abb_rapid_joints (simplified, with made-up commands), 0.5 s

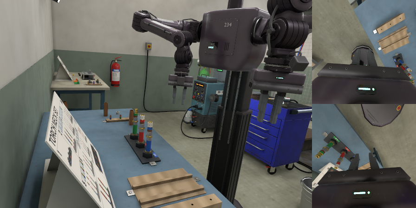R joints 96 27 -109 130 -68 -15 146, 324 -41 209, 12 12 -99, -70 72 0, 30. L joints 120 70 -123 101 -84 9 -23, 448 401 286, 0 0 -100, 63 -78 1, 20. Torso joints 827. Base. Camera 1002 612 434, -62 -74 -25, -78 62 8
T_ROB_R: MoveAbsJ [96.1,27.0,-109.2,129.7,-68.2,-14.5,145.8], v10, fine, tool0;
T_ROB_R: g_MoveTo 29.6;
T_ROB_L: MoveAbsJ [120.0,70.2,-122.8,100.7,-83.6,8.8,-23.0], v10, fine, tool0;
T_ROB_L: g_MoveTo 19.7;
Set_torso [827.4];
Set_base [0.0,0.0,0.0];

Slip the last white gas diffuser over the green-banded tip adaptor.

T_ROB_R: MoveAbsJ [95.4,47.0,-115.5,133.8,-66.4,-18.5,141.4], v300, fine, tool0;
T_ROB_R: g_MoveTo 34.8;
T_ROB_L: MoveAbsJ [120.0,70.2,-122.9,100.8,-83.6,8.7,-23.0], v10, fine, tool0;
Set_base [0.1,0.0,0.0];
